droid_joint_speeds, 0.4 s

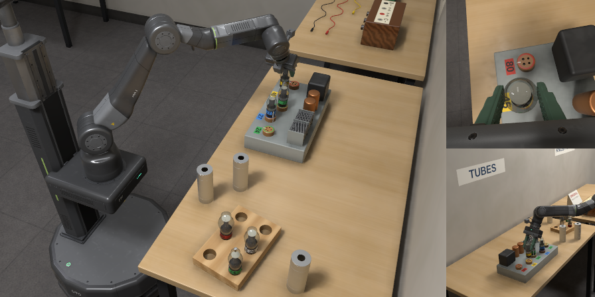R joints -40 46 40 25 69 -48, 602 494 173, 6 57 -82, 99 -10 0, 44. Torso joints 296. Base. Camera 939 -892 1029, -30 69 -66, 92 39 -1

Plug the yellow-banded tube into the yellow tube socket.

[0.01, 0.01, 0.04, 0.01, -0.04, -0.06, 0.69, 0.000, 0.000, 0.000, 0.000]
